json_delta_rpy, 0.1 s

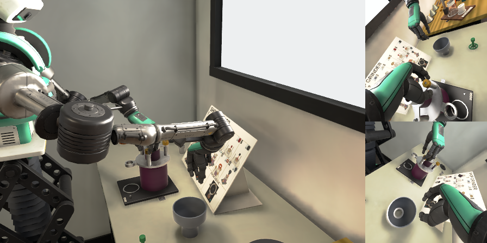R 484 -289 194, 0 0 -100, 1 100 0, 30, tips 14 24 124, 24 69 125, 6 69 126, -10 40 66, -22 39 59. L 385 -43 197, 0 0 -100, -69 73 0, 31, tips 14 -26 124, 24 -70 126, 6 -74 126, -10 -40 66, -21 -39 60. Base. Camera 172 -972 651, 34 87 -35, 93 -37 -2

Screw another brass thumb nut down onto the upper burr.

{"left": {"position": {"x": -0.5, "y": -0.3, "z": -0.3}, "grip": 0.27}}
